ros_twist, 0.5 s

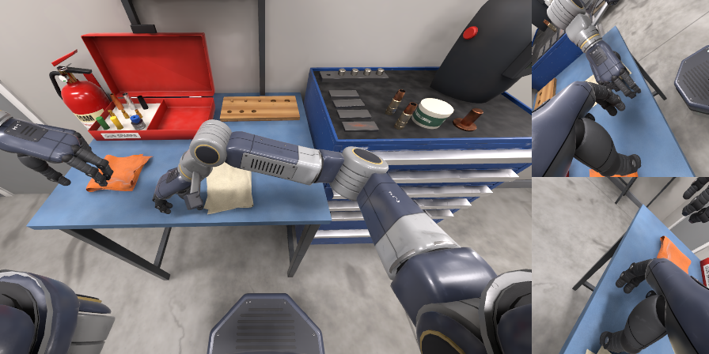R 362 218 882, 0 2 -100, -5 100 2, 65, tips 15 7 124, 23 87 125, 6 86 126, -9 41 66, -21 39 59. L 362 393 1001, 0 0 -100, -8 100 0, 65, tips 15 -7 124, 24 -86 125, 7 -87 125, -10 -41 66, -21 -39 59. Base. Head 0 52. Camera 108 3 1337, 61 0 -79, 0 -100 0

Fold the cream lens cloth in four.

right_twist: {linear: {x: 0.013, y: -0.039, z: 0.023}, angular: {x: -0.02, y: 0.03, z: -0.47}}
right_gripper: {position: 0.065}
right_thumb: {thumb_x: 0.000, thumb_y: 0.000, thumb_z: 0.000}
right_index: {index_x: 0.000, index_y: 0.000, index_z: 0.000}
right_middle: {middle_x: 0.000, middle_y: 0.000, middle_z: 0.000}
right_ring: {ring_x: 0.000, ring_y: 0.000, ring_z: 0.000}
right_little: {little_x: 0.000, little_y: 0.000, little_z: 0.000}
left_twist: {linear: {x: 0.000, y: 0.000, z: -0.001}, angular: {x: 0.00, y: 0.00, z: 0.00}}
left_gripper: {position: 0.064}
left_thumb: {thumb_x: 0.000, thumb_y: 0.000, thumb_z: 0.000}
left_index: {index_x: 0.000, index_y: 0.000, index_z: 0.000}
left_middle: {middle_x: 0.000, middle_y: 0.000, middle_z: 0.000}
left_ring: {ring_x: 0.000, ring_y: 0.000, ring_z: 0.000}
left_little: {little_x: 0.000, little_y: 0.000, little_z: 0.000}
cmd_vel: {linear: {x: 0.000, y: 0.000}, angular: {z: 0.000}}
head: {pan: 0.00, tilt: 0.00}
